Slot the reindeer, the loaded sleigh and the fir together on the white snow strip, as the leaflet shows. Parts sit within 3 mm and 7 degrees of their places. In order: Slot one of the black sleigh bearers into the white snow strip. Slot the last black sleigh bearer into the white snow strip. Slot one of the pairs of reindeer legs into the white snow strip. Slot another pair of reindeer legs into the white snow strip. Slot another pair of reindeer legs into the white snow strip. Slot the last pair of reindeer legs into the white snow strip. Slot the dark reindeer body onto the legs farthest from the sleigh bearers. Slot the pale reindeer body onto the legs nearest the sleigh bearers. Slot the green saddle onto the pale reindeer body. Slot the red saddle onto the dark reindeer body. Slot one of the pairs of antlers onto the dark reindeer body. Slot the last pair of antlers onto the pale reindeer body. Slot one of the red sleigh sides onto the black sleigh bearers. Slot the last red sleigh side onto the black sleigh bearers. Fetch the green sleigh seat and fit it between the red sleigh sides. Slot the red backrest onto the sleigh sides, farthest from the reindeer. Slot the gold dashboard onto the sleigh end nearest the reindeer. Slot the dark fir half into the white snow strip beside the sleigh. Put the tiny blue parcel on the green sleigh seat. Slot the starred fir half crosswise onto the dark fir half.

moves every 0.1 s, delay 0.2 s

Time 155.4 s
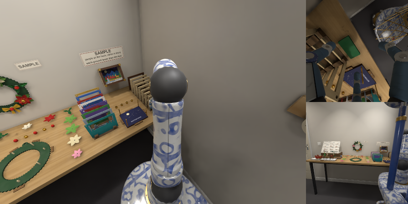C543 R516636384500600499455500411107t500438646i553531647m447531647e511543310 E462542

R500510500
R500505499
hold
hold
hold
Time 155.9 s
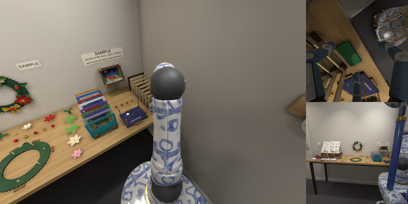C543 R516644385500600500455500410107t500438646i554531647m446531646e511544313 E462542

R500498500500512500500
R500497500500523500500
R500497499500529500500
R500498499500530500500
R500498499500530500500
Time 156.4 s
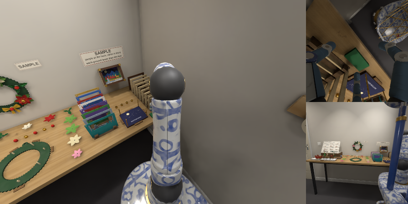C543 R516644385500600500442500419107t500438646i554531647m446531646e511544312 E462542

R500498498500529500500
R500498498500529500500
R499498498500530500500
R500499498500530500500
R500499498500529500500
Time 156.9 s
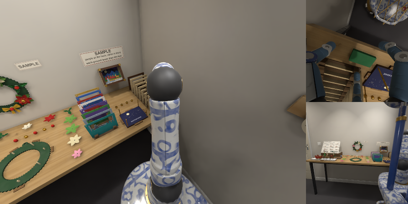C543 R516643384500600500408500461107t500438646i554531647m446531646e509544311 E462542

R500499498500529500500
R499499498500530500500
R499499498500529500500
R500499498499529500500
R500499498499530501500
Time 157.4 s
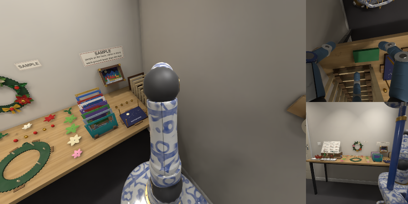C543 R516642383500600500401500514107t500438646i554531647m446531646e507543310 E462542

R499500498500530500500
R500500498500529500500
R499500498500529500500
R500499498500530500500
R499499498500529500500
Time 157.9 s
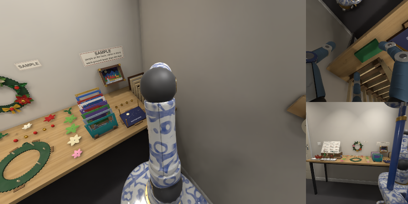C543 R516642382500600500422500563107t500438646i554531647m446531646e505543310 E462542

R500500498500529500500
R499500499500530500500
R499500499500530500500e492501499
R499500498500530500500
R499500498500530500500
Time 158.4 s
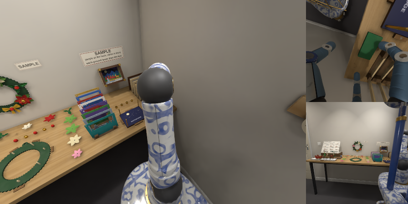C543 R515642381500600500466500594107t500438646i554531647m446531646e503543309 E462542

R499500498500530500500
R500500499500529500500
R499500499500529500500
R499500498500530500500
R499501498500530500500
